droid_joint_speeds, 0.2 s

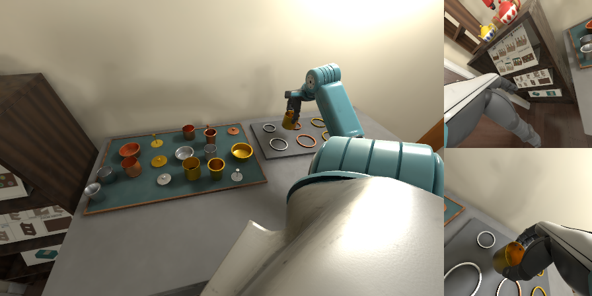R joints -12 45 62 102 34 -89 19, 275 -703 924, -3 -1 -100, 55 -83 -1, 51, tips 15 12 124, 22 78 125, 4 78 125. L joints 117 61 -103 120 66 -69 64, 516 257 1015, 0 0 -100, -100 0 0, 96, tips 15 12 123, 21 -106 124, 4 -106 125. Torso joints 272. Base. Head -52 45. Camera 133 -64 1329, 44 -55 -71, -79 -62 0

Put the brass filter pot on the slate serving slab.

[0.05, 0.23, 0.22, -0.84, -0.12, 0.28, -0.18, 0.62, 0.000, 0.000, 0.000, 0.000, 0.000, 0.000, 0.000, 0.000, 0.000, 0.00, 0.00, 0.00, 0.00, 0.00, 0.00, 0.00, 0.00, 0.000, 0.000, 0.000, 0.000, 0.000, 0.000, 0.000, 0.000, 0.000, 0.000, 0.000, 0.000, 0.00, 0.00, 0.00]
